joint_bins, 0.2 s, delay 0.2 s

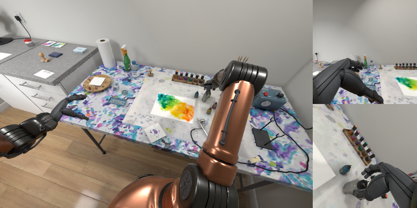R joints 41 37 -16 78 26 16 -40, 441 -642 92, -1 1 -100, 80 -59 -1, 41, tips 13 13 105, 20 66 105, 5 66 105, -8 34 56. L joints -18 19 -26 124 102 49 -99, 479 56 284, 7 -79 -60, -92 18 -35, 81, tips 13 10 103, 18 -89 104, 3 -89 105, -11 -90 102. Torso joints 51. Camera 49 -38 678, 58 -32 -75, -48 -88 0

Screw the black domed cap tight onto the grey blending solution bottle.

143 151 148 77 114 193 79 129 128 128 128 128 128 128 128 128 128 128 128 128 128 128 128 128 128 128 128 255 128 128 128 128 128 128 128 128 128 128 128 128 128
